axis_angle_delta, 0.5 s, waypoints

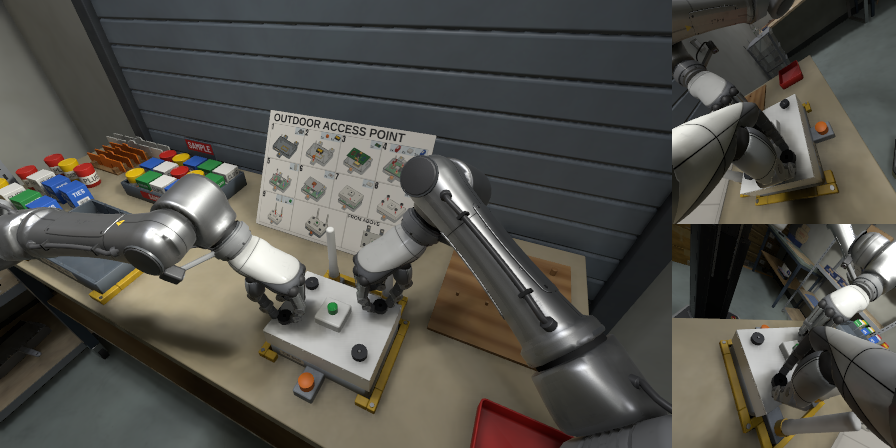R 607 -206 100, 0 0 -100, -51 86 0, 8, tips 16 33 134, 17 68 136, 7 47 71, -11 44 63. L 538 -55 100, 0 0 -100, -11 99 0, 9, tips 16 -32 134, 17 -68 135, 7 -48 71, -11 -45 62. Base. Camera 263 -270 573, 71 28 -64, 32 -95 -6

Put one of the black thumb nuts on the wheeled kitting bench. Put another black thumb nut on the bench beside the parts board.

right position: -0.1 -1.1 1.9; rotation: -0.14 0.99 0.10 0.1; gripper: 0.0; thumb: 0.1 1.5 -0.4; index: 0.2 -1.4 -0.4; middle: 0.0 0.1 -0.4; ring: 0.0 0.3 -0.3
left position: 0.4 1.1 1.9; gripper: 0.0; thumb: 0.1 -1.4 -0.4; index: 0.2 1.4 -0.4; middle: 0.0 -0.1 -0.3; ring: -0.1 -0.2 -0.2
base: 0.0 0.0 0.0
